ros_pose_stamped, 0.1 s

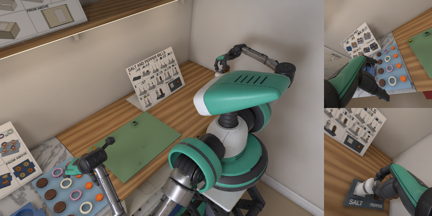R 433 -615 185, -2 0 -100, 99 -11 -2, 16, tips 16 32 124, 23 61 124, 6 64 125, -10 40 59, -21 41 53. L 342 480 239, 0 0 -100, -96 -26 0, 96, tips 15 12 123, 21 -106 124, 4 -106 125, -13 -107 122, -28 -104 102. Base. Camera -231 654 1037, 52 -55 -65, -73 -69 0
right_pose: {position: {x: 0.4333, y: -0.6145, z: 0.1845}, orientation: {x: -0.744, y: -0.669, z: 0.005, w: 0.006}}
right_gripper: {position: 0.0160}
right_thumb: {thumb_x: 0.0157, thumb_y: 0.0315, thumb_z: 0.1238}
right_index: {index_x: 0.0233, index_y: 0.0614, index_z: 0.1244}
right_middle: {middle_x: 0.0063, middle_y: 0.0637, middle_z: 0.1254}
right_ring: {ring_x: -0.0097, ring_y: 0.0402, ring_z: 0.0590}
right_little: {little_x: -0.0214, little_y: 0.0407, little_z: 0.0533}
left_pose: {position: {x: 0.3421, y: 0.4801, z: 0.2389}, orientation: {x: 0.795, y: -0.606, z: 0.001, w: 0.001}}
left_gripper: {position: 0.0960}
left_thumb: {thumb_x: 0.0151, thumb_y: 0.0120, thumb_z: 0.1231}
left_index: {index_x: 0.0211, index_y: -0.1057, index_z: 0.1242}
left_middle: {middle_x: 0.0040, middle_y: -0.1062, middle_z: 0.1253}
left_ring: {ring_x: -0.0125, ring_y: -0.1069, ring_z: 0.1215}
left_little: {little_x: -0.0281, little_y: -0.1044, little_z: 0.1022}
base: {forward: 0.0000, left: 0.0000, turn_left: 0.000}

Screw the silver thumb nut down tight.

right_pose: {position: {x: 0.4342, y: -0.6142, z: 0.1853}, orientation: {x: -0.863, y: -0.504, z: 0.004, w: 0.002}}
right_gripper: {position: 0.0009}
right_thumb: {thumb_x: 0.0152, thumb_y: 0.0411, thumb_z: 0.1208}
right_index: {index_x: 0.0229, index_y: 0.0595, index_z: 0.1234}
right_middle: {middle_x: 0.0059, middle_y: 0.0556, middle_z: 0.1224}
right_ring: {ring_x: -0.0098, ring_y: 0.0407, ring_z: 0.0578}
right_little: {little_x: -0.0212, little_y: 0.0413, little_z: 0.0519}
left_pose: {position: {x: 0.3421, y: 0.4801, z: 0.2389}, orientation: {x: 0.795, y: -0.606, z: 0.002, w: 0.001}}
base: {forward: 0.0000, left: -0.0001, turn_left: 0.000}
